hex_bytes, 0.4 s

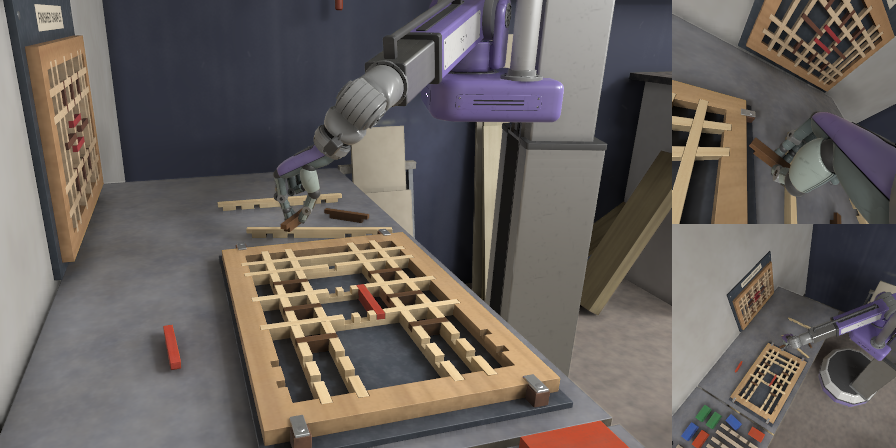R -72 336 976, -1 100 1, -94 -2 35, 7, tips 15 36 122, 23 58 122, 6 58 123, -8 28 65, -17 31 56. Base. Camera 1202, 0 34 94, 100 0 0

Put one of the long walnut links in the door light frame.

AD65727F47DE7FD4B9FFF800800800800800800800800800800800800800800800800800800
